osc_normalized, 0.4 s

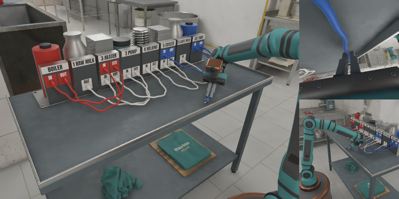R 564 115 27, -55 46 -70, -65 -76 1, 7. Camera -304 639 568, 84 -21 -51, -23 -97 2

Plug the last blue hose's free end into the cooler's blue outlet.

[0.018, 0.089, 0.013, -0.002, 0.001, 0.078, 0.87]
